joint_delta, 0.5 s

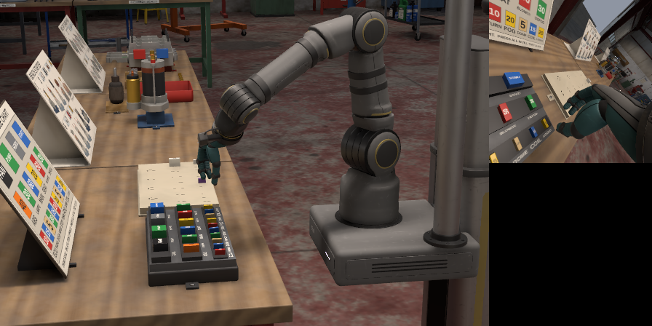R joints -25 0 -4 120 -45 68 111, 413 7 101, 3 -6 -100, 35 -93 7, 25, tips 12 21 105, 21 58 105, 5 58 106. Torso joints 444. Base. Camera 534 1672 628, -11 -95 -29, -99 12 -1

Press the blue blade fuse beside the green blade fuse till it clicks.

R494322475577504413229501t500500500i500500500m500501500 B500500500
